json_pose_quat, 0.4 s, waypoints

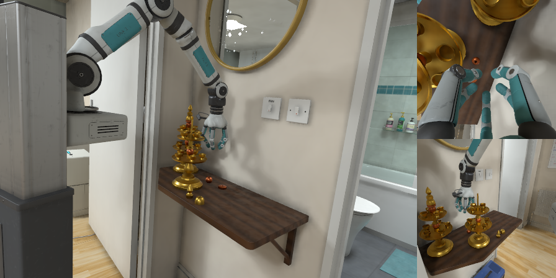R 608 -200 177, 13 2 -99, 51 -86 5, 39, tips 0 -27 146, 26 -8 146, 16 22 146, -17 22 146, -26 -9 146. Base. Camera -397 -694 384, 87 46 -16, 48 -87 9
{"arm": {"position": [0.608, -0.200, 0.177], "rotation": [0.007, 0.962, 0.266, 0.067], "gripper": 0.039, "thumb": [0.000, -0.027, 0.146], "index": [0.026, -0.008, 0.146], "middle": [0.016, 0.022, 0.146], "ring": [-0.017, 0.022, 0.146], "little": [-0.026, -0.009, 0.146]}, "base": [0.000, 0.000, 0.000]}

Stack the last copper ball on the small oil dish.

{"arm": {"position": [0.592, -0.203, 0.051], "rotation": [-0.078, 0.979, 0.185, -0.034], "index": [0.027, -0.008, 0.146], "middle": [0.017, 0.022, 0.146], "ring": [-0.017, 0.023, 0.147], "little": [-0.026, -0.009, 0.147]}}
